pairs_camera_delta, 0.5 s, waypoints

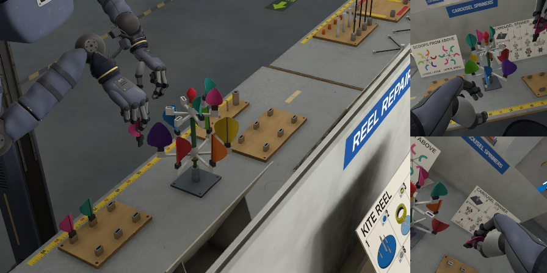R -166 -29 1569, 9 84 53, 81 25 -53, 0, tips 15 41 124, 24 51 125, 7 51 125, -11 42 56, -22 42 51. L -171 -131 1902, -12 98 18, -92 -18 36, 33, tips 15 -23 125, 23 -70 125, 6 -71 125, -10 -41 66, -22 -39 60. Base. Camera 1139, -5 -83 -55

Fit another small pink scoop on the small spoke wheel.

R: position x=+84 y=-86 z=+66 rotation rx=-0.5 ry=+0.6 rz=-0.6 thumb thumb_x=+2 thumb_y=+15 thumb_z=-7 index index_x=-2 index_y=-8 index_z=-4 middle middle_x=-1 middle_y=-7 middle_z=-4 ring ring_x=+0 ring_y=+0 ring_z=+0 little little_x=+1 little_y=-1 little_z=+1 | L: position x=+0 y=+0 z=+0 thumb thumb_x=+0 thumb_y=+0 thumb_z=+0 middle middle_x=+0 middle_y=+0 middle_z=+1 ring ring_x=+0 ring_y=+0 ring_z=+0 little little_x=+0 little_y=+0 little_z=+0 | base forward=+0 left=+0 turn_left=+0.0
